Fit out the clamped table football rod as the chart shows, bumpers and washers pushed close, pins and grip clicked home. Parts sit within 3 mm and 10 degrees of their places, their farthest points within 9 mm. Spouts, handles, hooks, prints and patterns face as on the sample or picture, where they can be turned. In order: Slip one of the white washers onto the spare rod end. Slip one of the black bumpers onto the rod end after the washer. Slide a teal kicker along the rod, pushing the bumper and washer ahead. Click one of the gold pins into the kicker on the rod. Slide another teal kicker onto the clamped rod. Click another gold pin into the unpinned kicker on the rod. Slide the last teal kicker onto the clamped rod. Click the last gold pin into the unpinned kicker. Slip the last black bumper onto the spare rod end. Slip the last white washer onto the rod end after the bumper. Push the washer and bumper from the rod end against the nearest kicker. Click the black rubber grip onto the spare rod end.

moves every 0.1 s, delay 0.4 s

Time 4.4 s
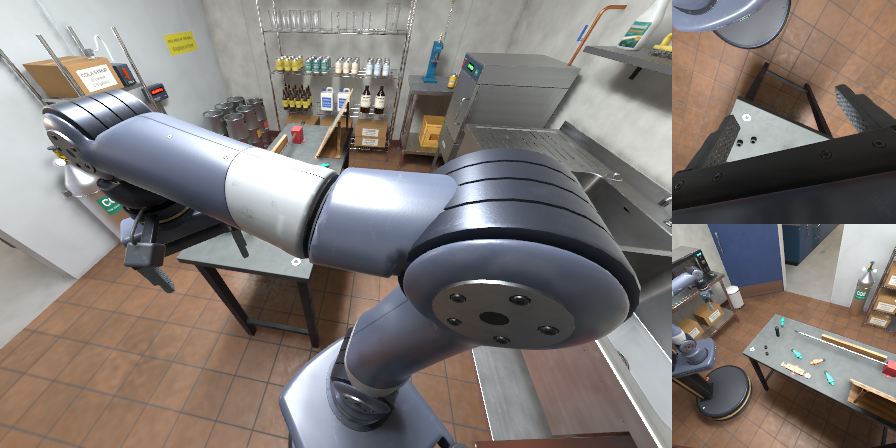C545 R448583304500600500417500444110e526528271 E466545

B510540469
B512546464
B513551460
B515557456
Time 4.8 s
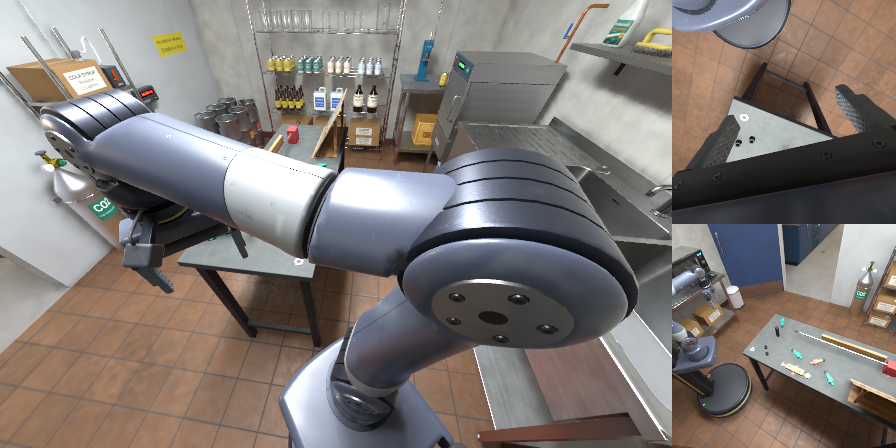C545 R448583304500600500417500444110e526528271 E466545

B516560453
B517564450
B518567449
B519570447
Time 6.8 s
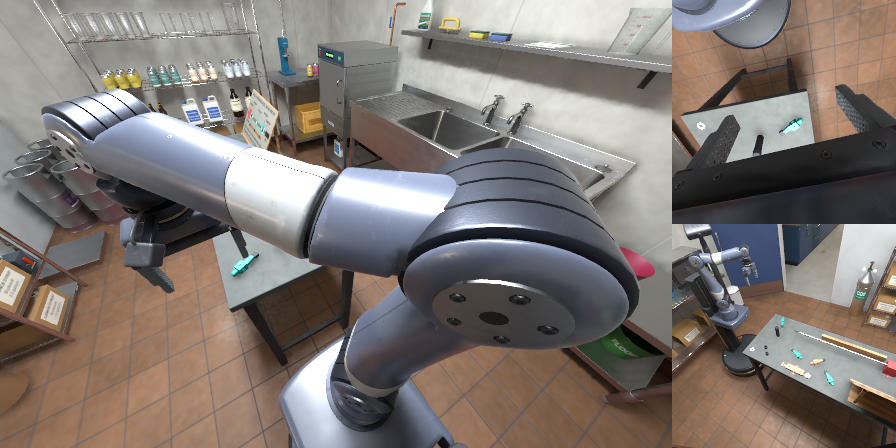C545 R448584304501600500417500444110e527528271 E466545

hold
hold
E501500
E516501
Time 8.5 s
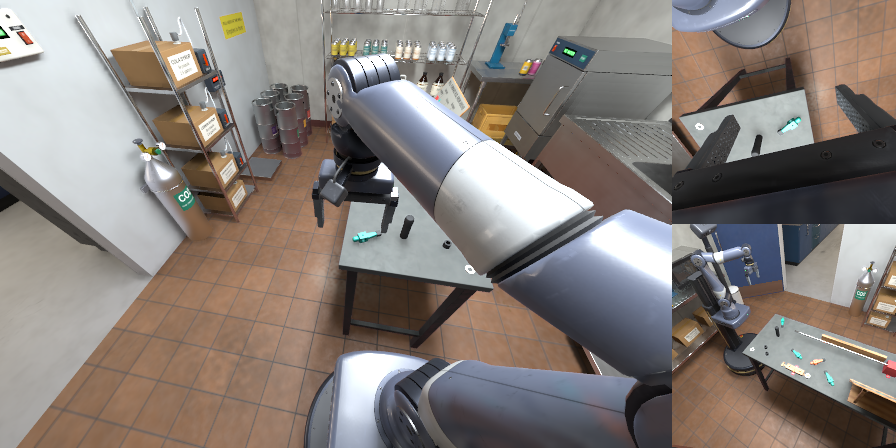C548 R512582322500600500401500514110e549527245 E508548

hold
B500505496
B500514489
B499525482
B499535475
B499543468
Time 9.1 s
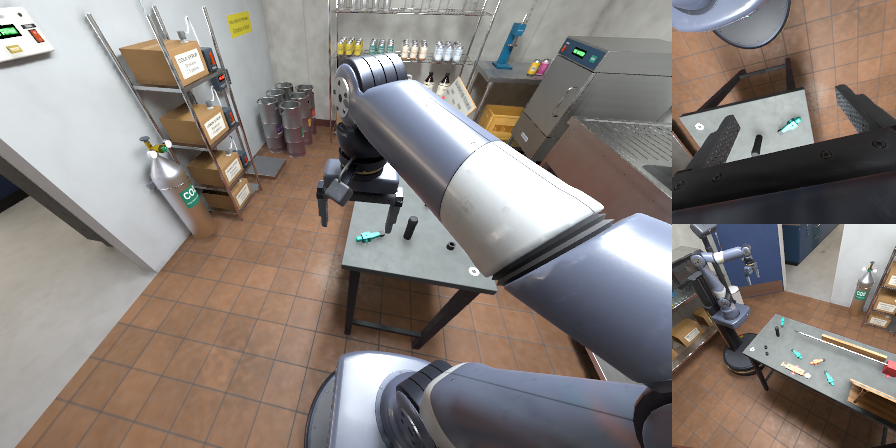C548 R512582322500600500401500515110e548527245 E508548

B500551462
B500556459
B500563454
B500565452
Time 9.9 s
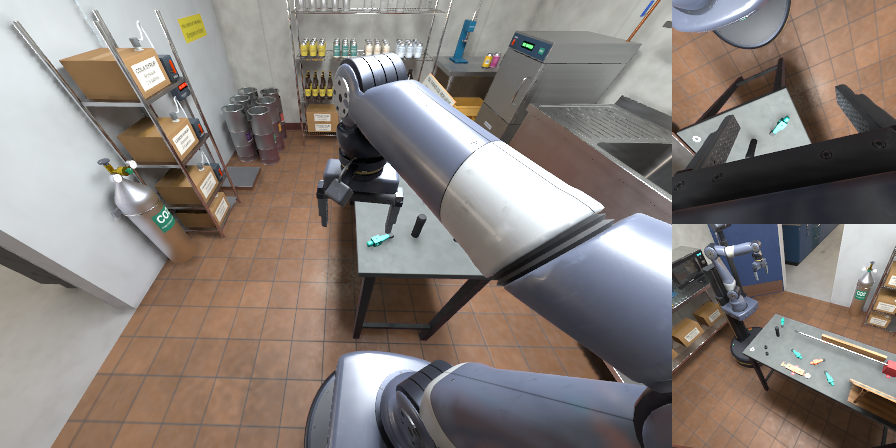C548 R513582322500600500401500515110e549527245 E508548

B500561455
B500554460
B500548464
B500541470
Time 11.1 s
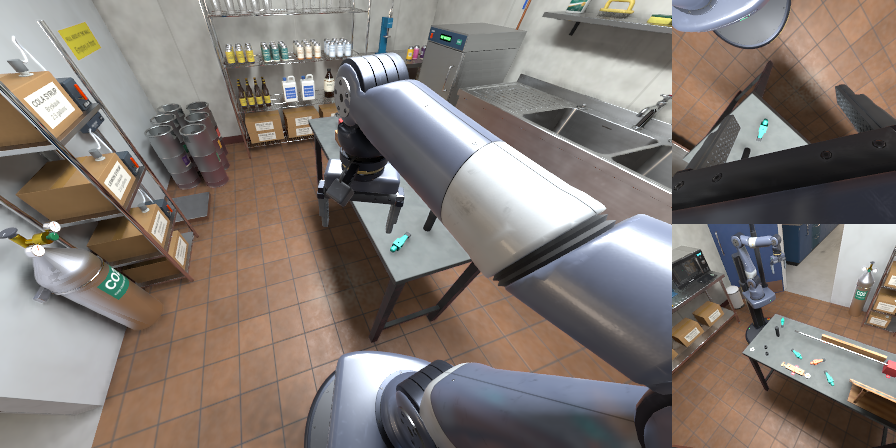C548 R513582322500600500401500515110e549527244 E508548

B513537473
B515544467
B517549463
B519554459
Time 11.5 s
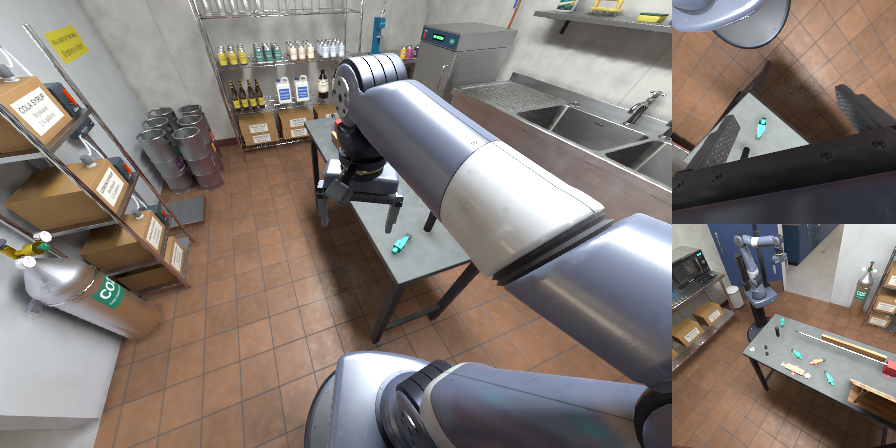C548 R513582322500600500401500515110e549527245 E508548

B521558457
B522562455
B523564453
B524566450
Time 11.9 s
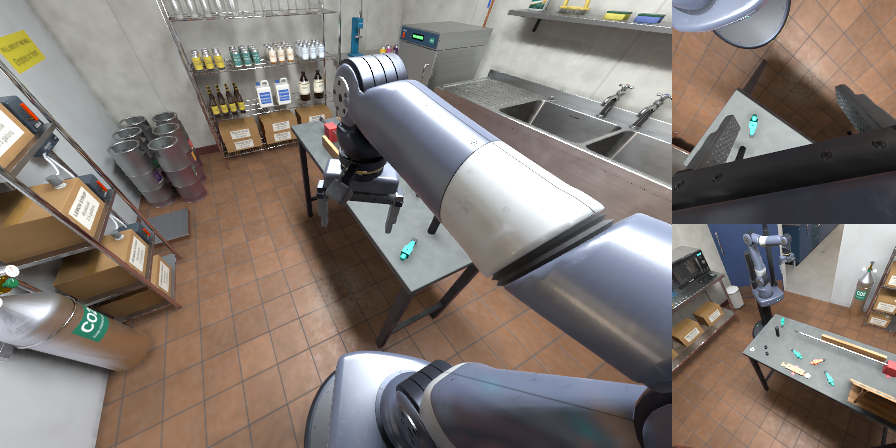C548 R513582322500600500401500515110e549527245 E508548

B525567449
B524566451
B523566451
B523565452
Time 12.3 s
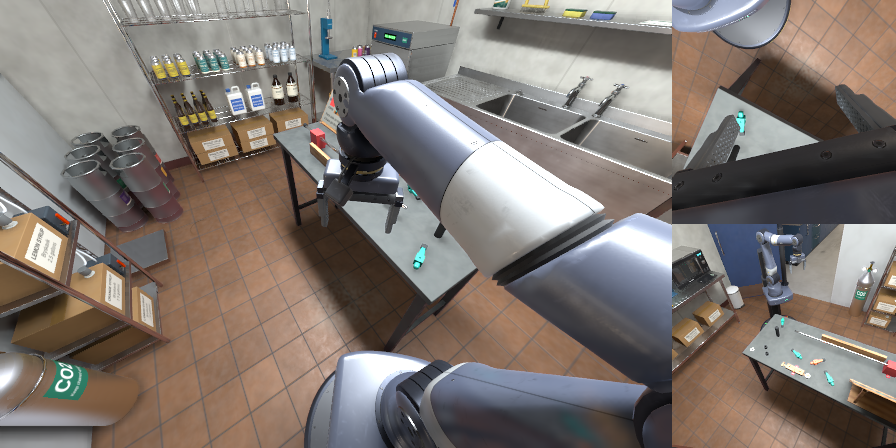C548 R513582322500600500401500515110e549527245 E508548

B522560455
B521557457
B518553460
B516547465
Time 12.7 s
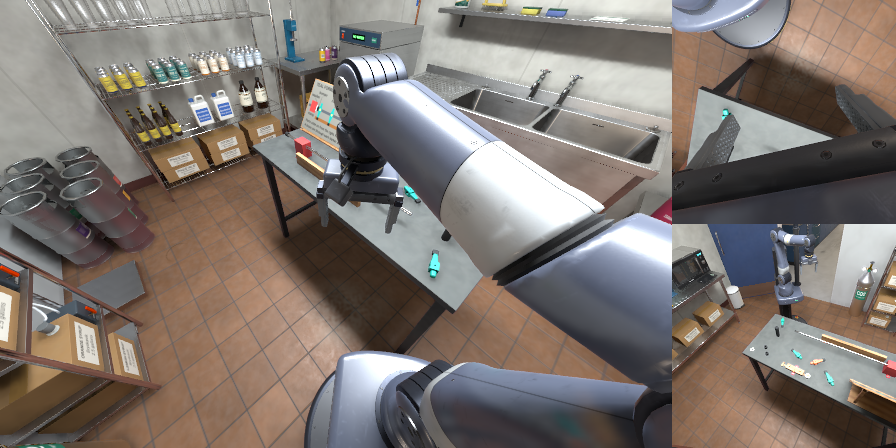C548 R513582322500600500401500515110e550527245 E508548

B514541470
B512535474
B509527480
B507521484
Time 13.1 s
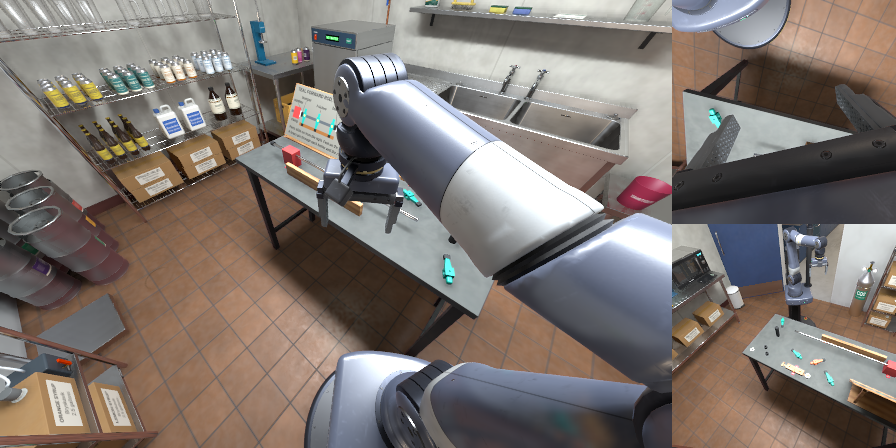C548 R513582322500600500401500515110e550527245 E508548

B504513490
B502506496
B503505497
B508510492
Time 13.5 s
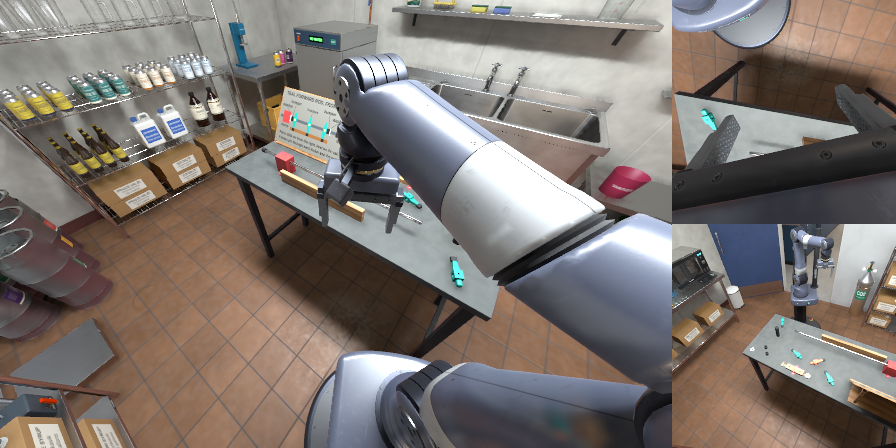C548 R513582322500600500401500515110e549527244 E508548

B514518485
B520525479
B526532472
B530537468
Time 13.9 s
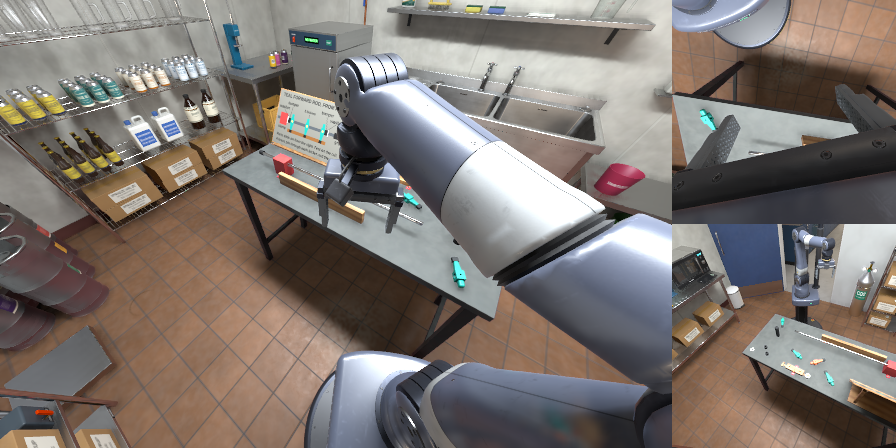C548 R513582322500600500401500515110e549527245 E508548

B535543463
B538546461
B541549457
B544552455
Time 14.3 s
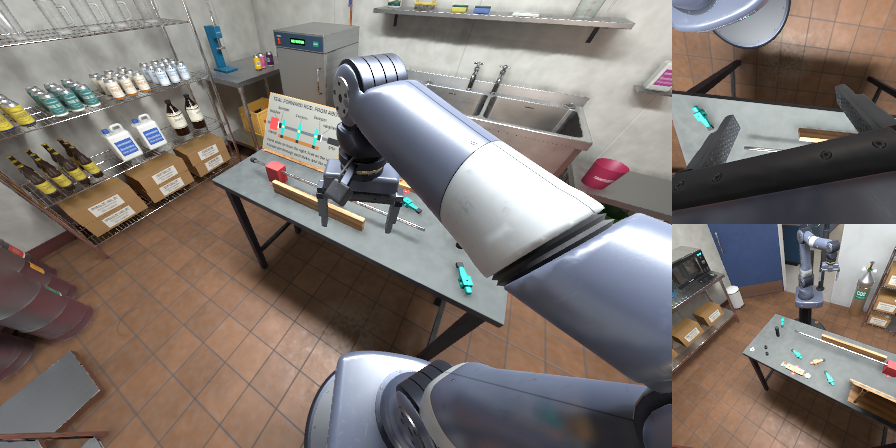C548 R513582322500600500401500515110e549527245 E508548

B545554453
B544553454
B543552455
B542550457
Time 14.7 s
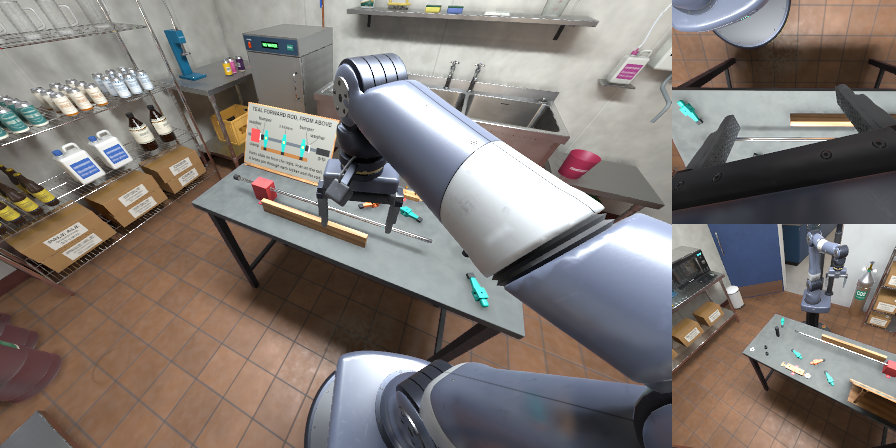C548 R513582322500600500401500515110e549527245 E508548

B540548458
B537544462
B532539466
B527534471
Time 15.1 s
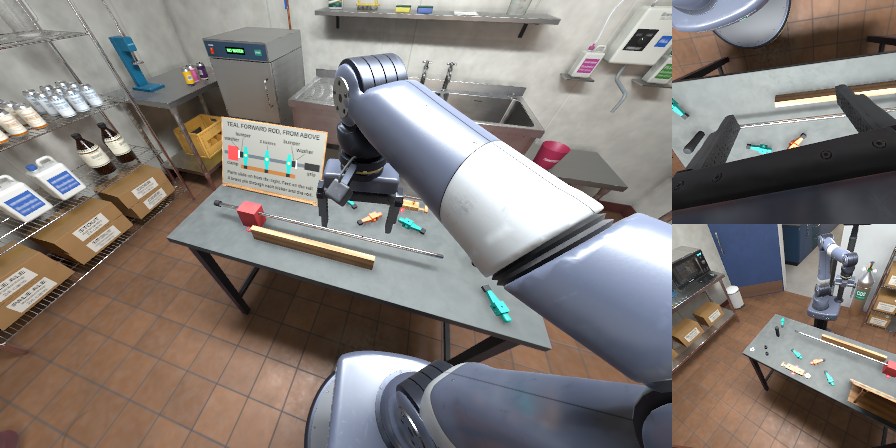C548 R513582322500600500401500515110e549527245 E508548

B521527477
B517521482
B511513489
B504505495
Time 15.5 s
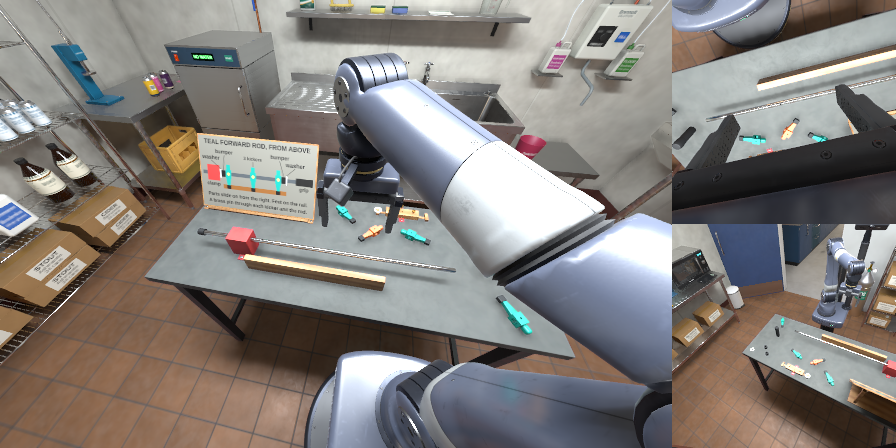C548 R513583321500600499401500515110e550527244 E508548

R502499498
hold
hold
hold
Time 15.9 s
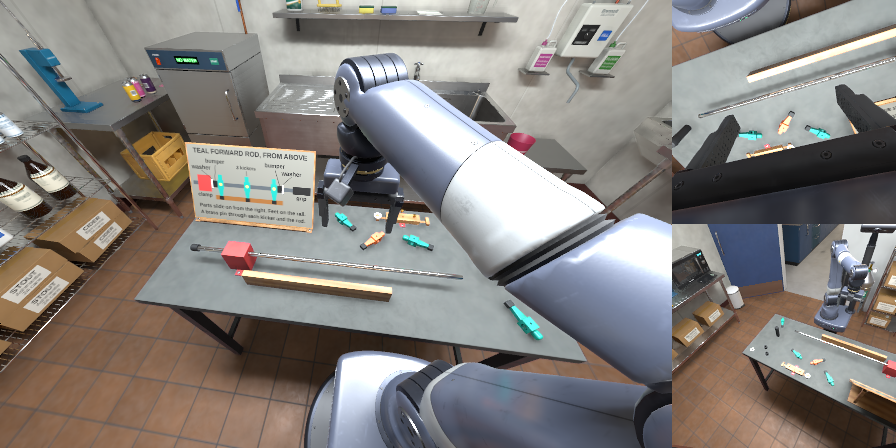C548 R513583321500600499401500515110e549527244 E508548

hold
hold
R504505502501499500500
R509511504501498500500
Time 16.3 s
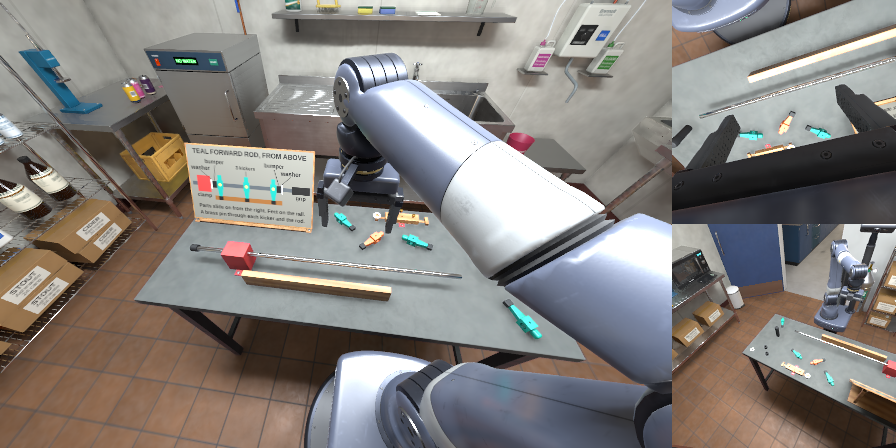C548 R513582322500600500401500515110e549527245 E508548

R515519508502497500500
R520526512503496500500
R525533514503495500500
R527536515504495499500
R528538516505494499500
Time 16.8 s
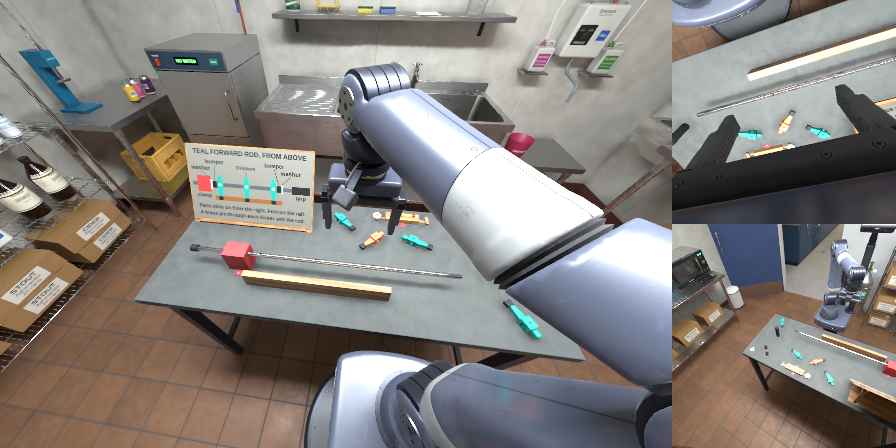C548 R516587324500600501401500512110e549527244 E508548

R527537516504494500500
R525535515504495500500
R523531513504495500500
R517522509503496500500
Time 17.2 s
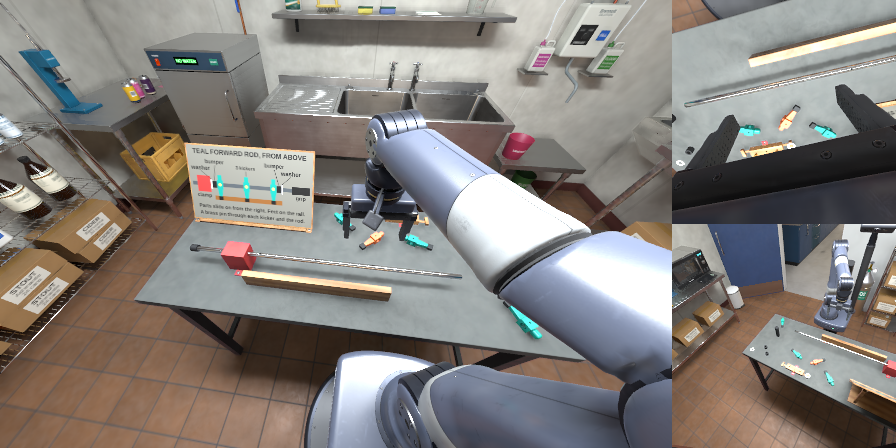C548 R527602330500600507400500504110e547527245 E508548

R510513505
R505506503501499499500
hold
hold
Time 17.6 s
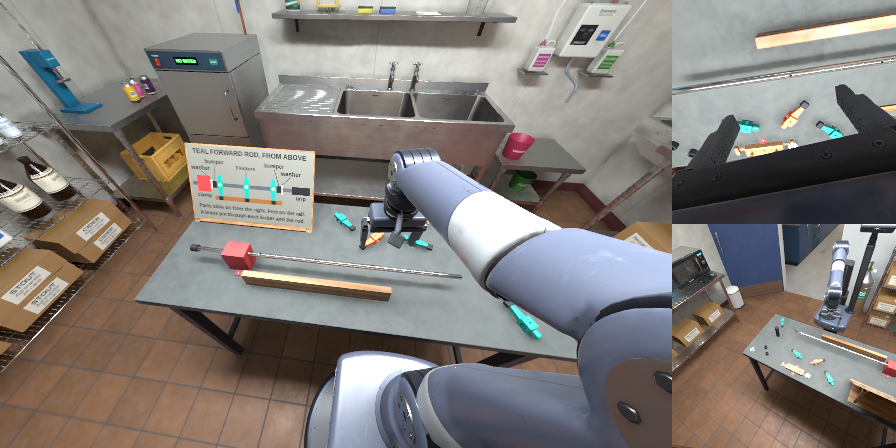C548 R537616335499599511400499497110e545526249 E508548

hold
hold
hold
hold
R501499499
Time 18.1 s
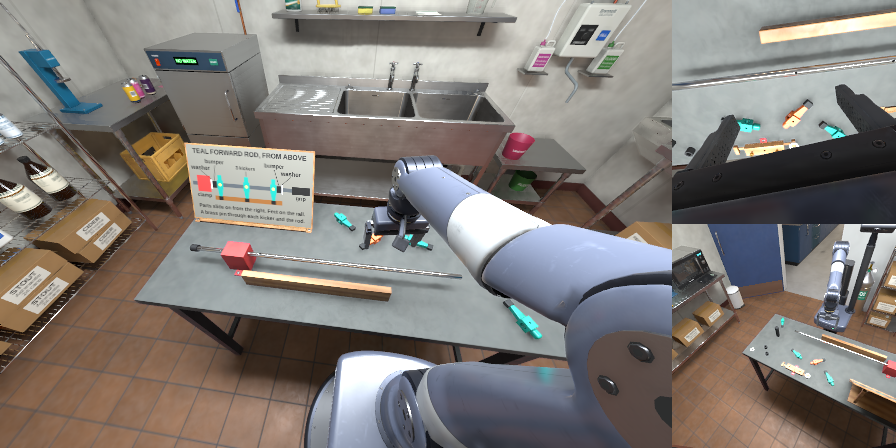C548 R538617336500599512400500496110e545526250 E508548

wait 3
R501503507501502500460
R501506515503505500460
R502511528507509500460
R503514538510513500460
R503517547511515499460
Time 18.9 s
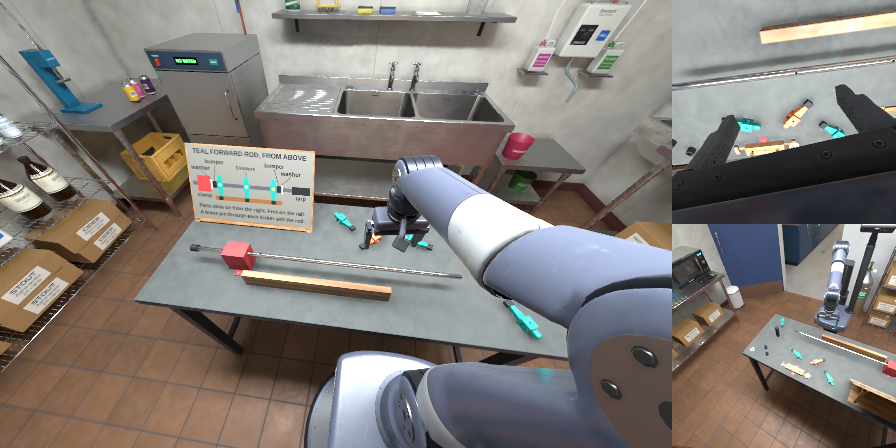C548 R538617336500599512400500496110e545526251 E508548

R503519552512517498465
R504520553512518498500
R505520553513518497500
R505520554513518496500
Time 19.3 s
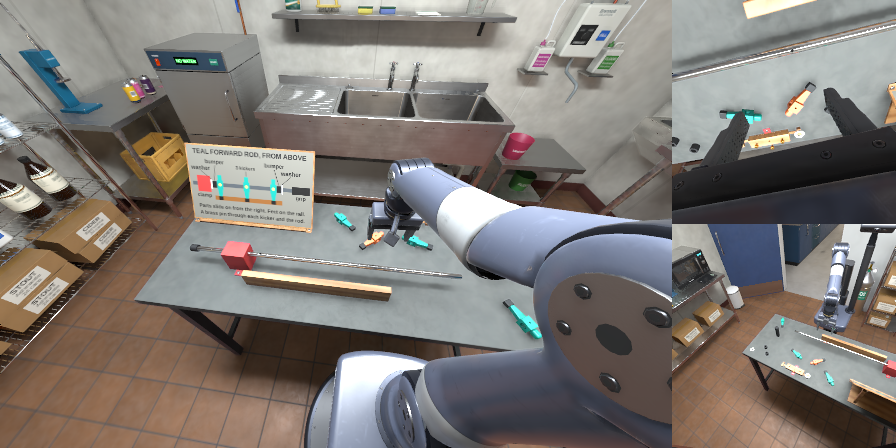C548 R539623349503597523401500512078e544527263 E508548

R505519554512518495500
R505519552512518494500
R506519551512517493500
R506519550511517493500
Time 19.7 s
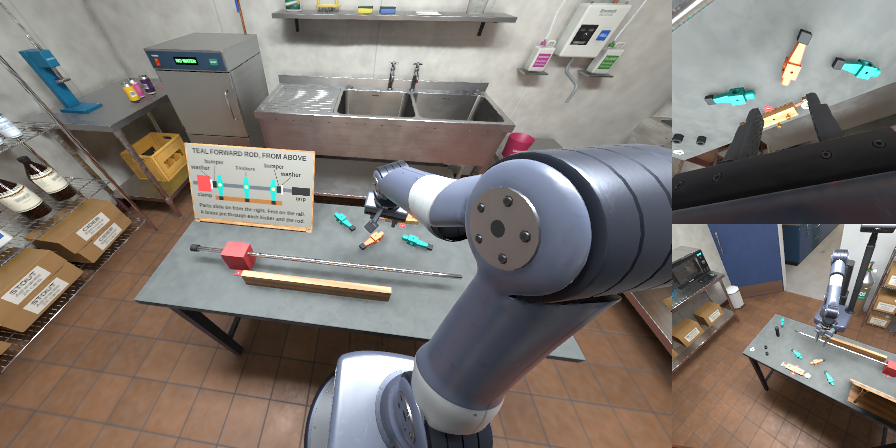C548 R541632372515592537407500537047e540531283 E508548

R506519547511518492500
R505519538510517492500
R504517525508514493500
R504513513506510494500
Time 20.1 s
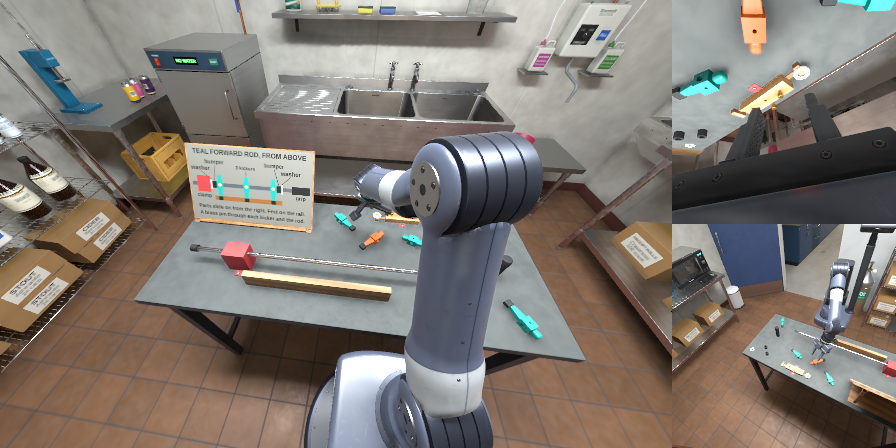C548 R543641394534583544420501560047e535542303 E508548

R502508505504507496500
R501503501
hold
hold
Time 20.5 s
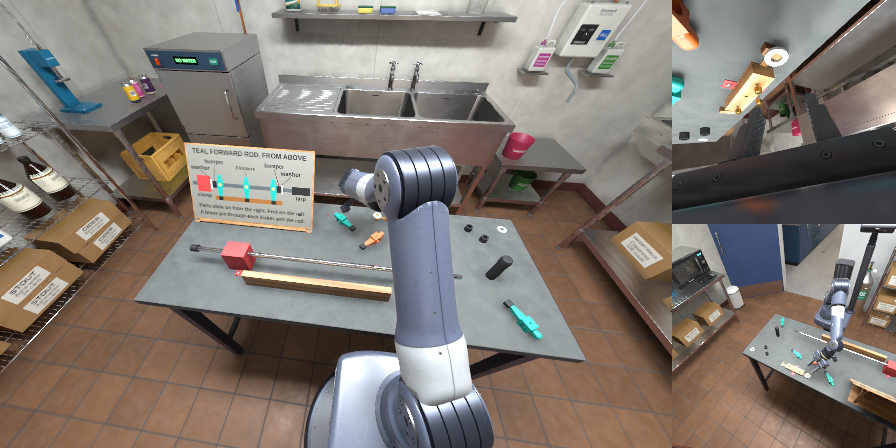C548 R545649408553573544436500577047e529555317 E508548

hold
hold
R501499498
hold
R501499498
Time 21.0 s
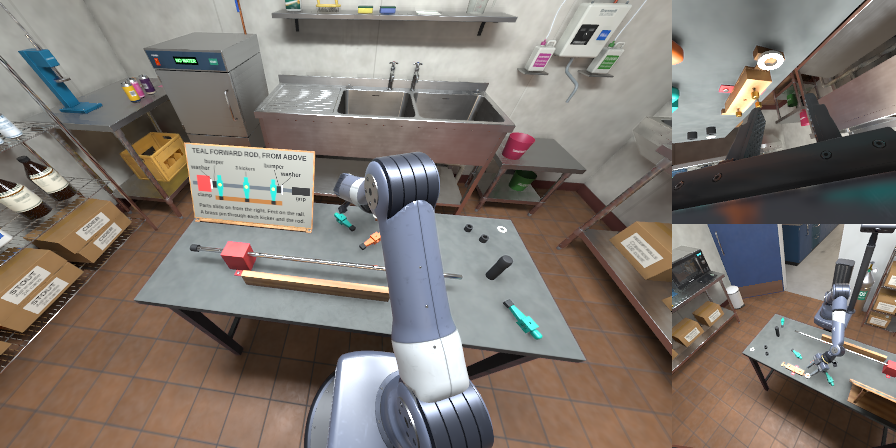C548 R545651409556571543439500579047e528556319 E508548

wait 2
R502502499
R502506499
R503513499
R504518500
R504521500
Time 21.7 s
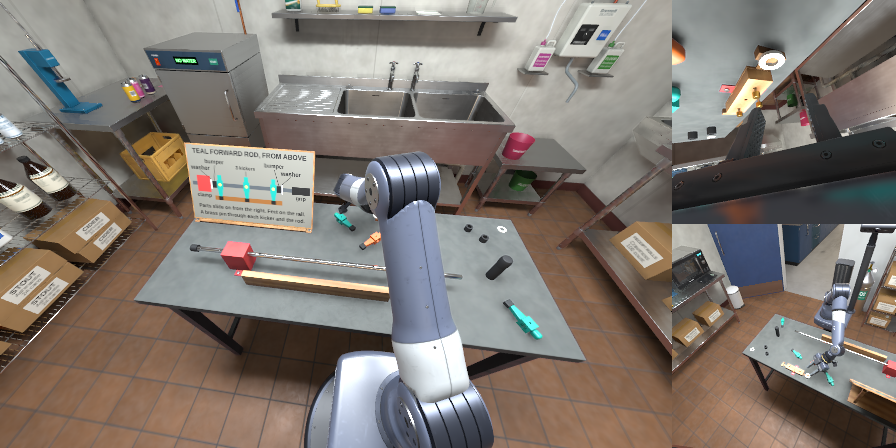C548 R546651409556571543439500579047e528556319 E508548

R504521501
R504519501
R504515501
R503509500
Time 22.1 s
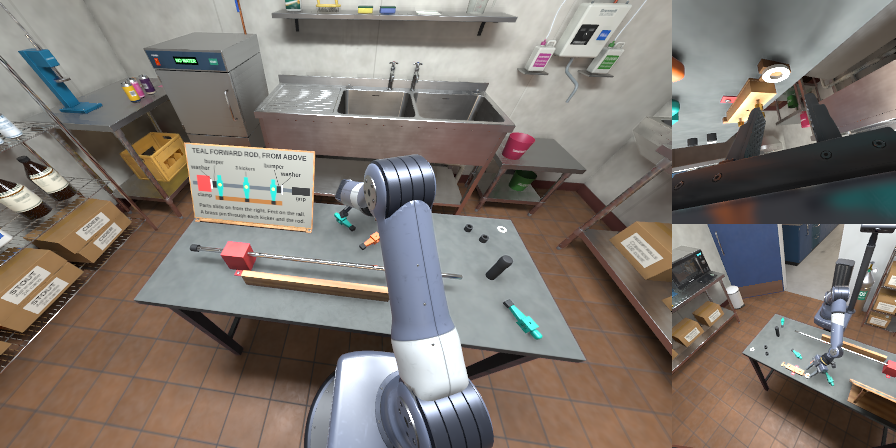C548 R547659409556571543439500579047e528560322 E508548

R502505500500500500500
hold
hold
R501500499500500500460
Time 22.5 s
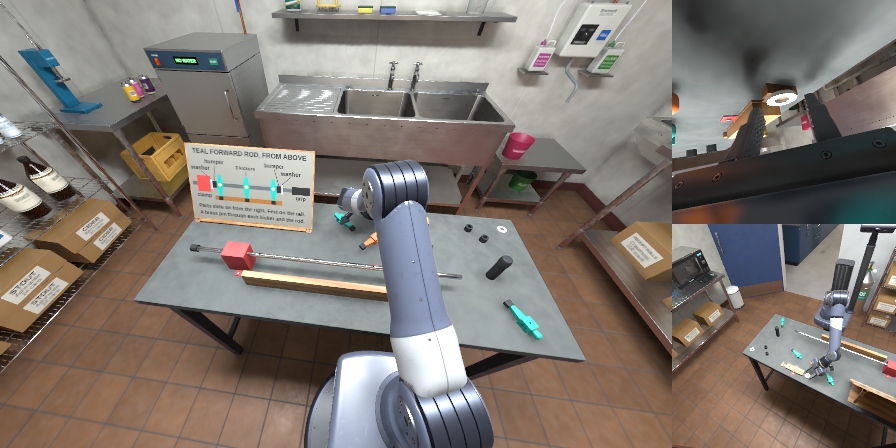C548 R548666410556571543439500579047e528564325 E508548

R501500499500500500460
R501500499500500500460
R500498499500500500464
hold
hold
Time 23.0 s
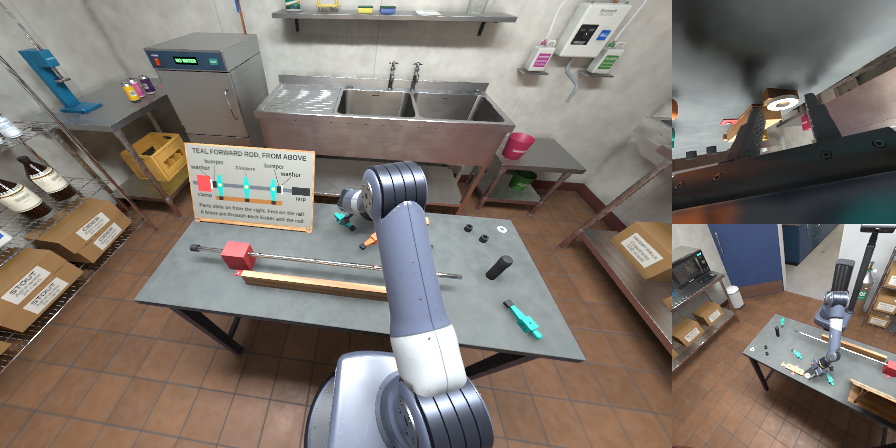C548 R548667410557571543439501580041e528565326 E508548

R501499499
hold
hold
R501495499
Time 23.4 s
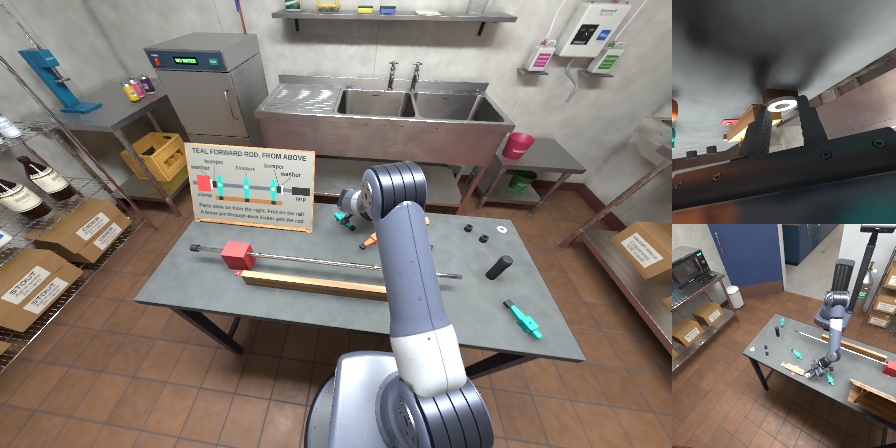C548 R548666410557571542439501580031e528565325 E508548

R501490499500500501500
R504484495499501502500
R508480490497502503500
R514479480495505507500
R521480470493507511500
R527481463491509515500
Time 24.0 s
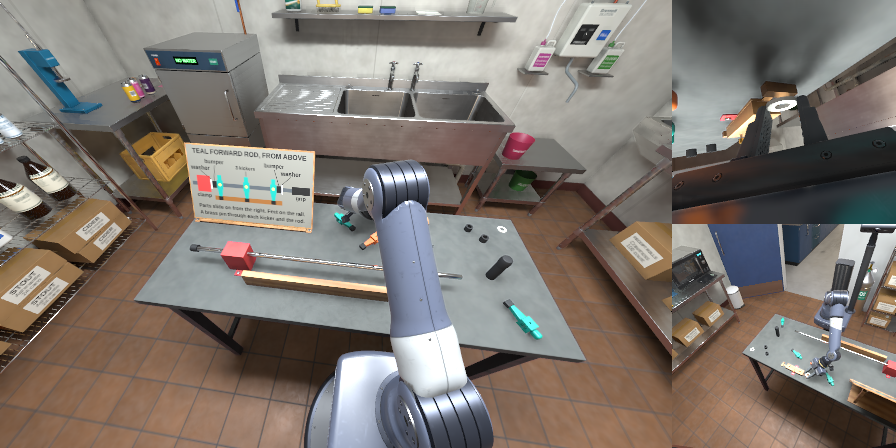C548 R549663409556572542440500580031e529562324 E508548

R531482457489510517500
R531483456489510518500
R531482455490511519500
R530483456491511519500
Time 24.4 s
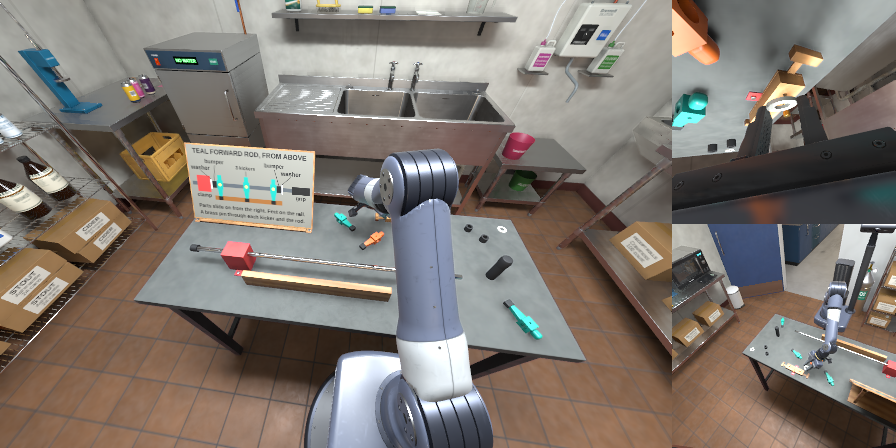C548 R557654398547583529448500585031e537551315 E508548

R530483457491510519500
R530482457492510520500
R530481456493511521500
R529481457494511520500
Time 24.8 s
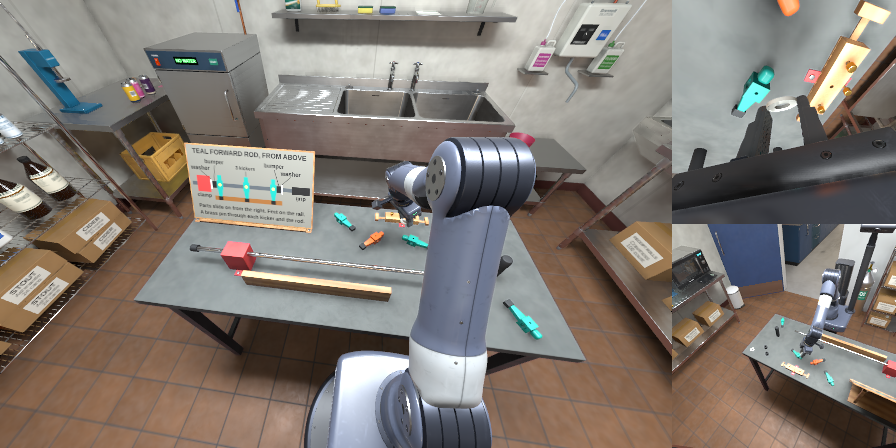C548 R570647379525596511462500592031e548541303 E508548

R529481458494510520500
R529480459495510521500
R529482460496510520500
R528488462497511521500
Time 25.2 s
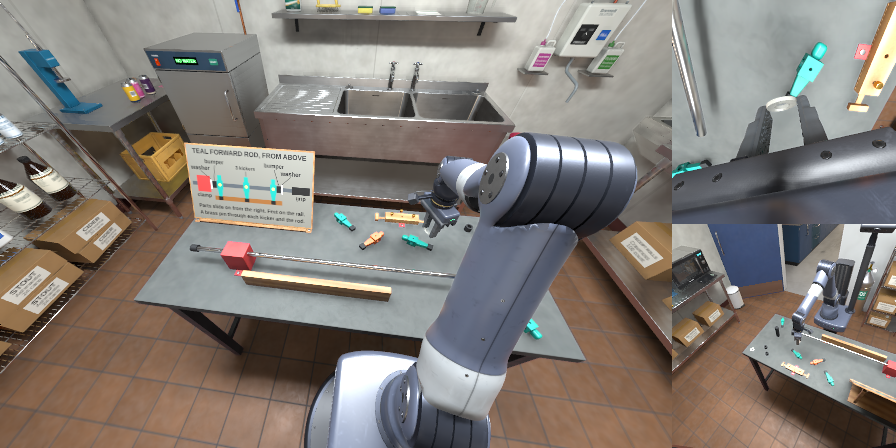C548 R582639361496600500477499597031e559536293 E508548

R524499466498510520500
R520515471499510521500
R516529476499510520500
R513537481500509519500
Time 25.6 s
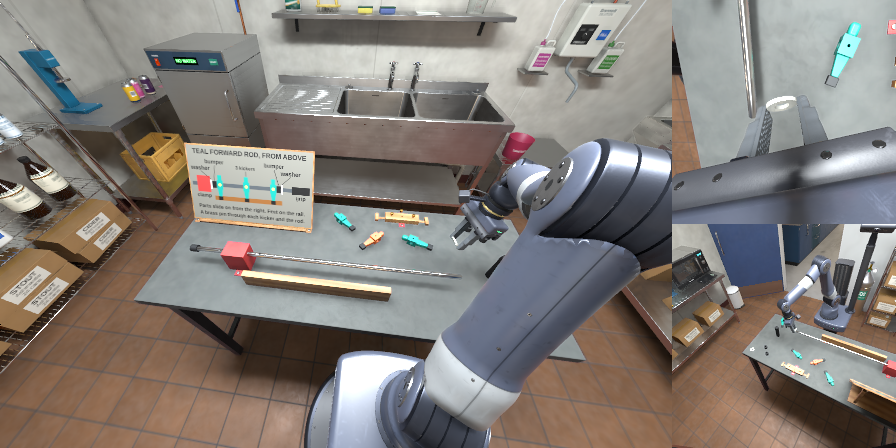C548 R594632344465594498493499600031e569536286 E508548

R508538486501508515500
R504534491501506510500
R500527494501503506500
R499518497
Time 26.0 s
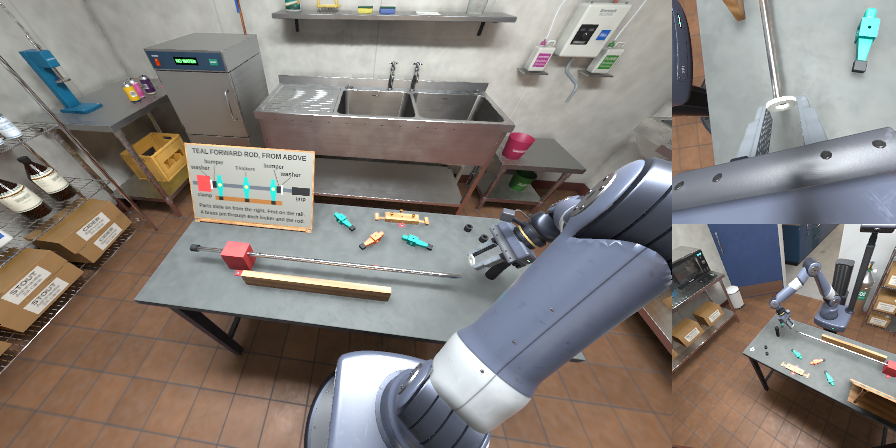C548 R602642333438579505508500600031e585543288 E508548

R498510499
R498504500
R499501500
hold
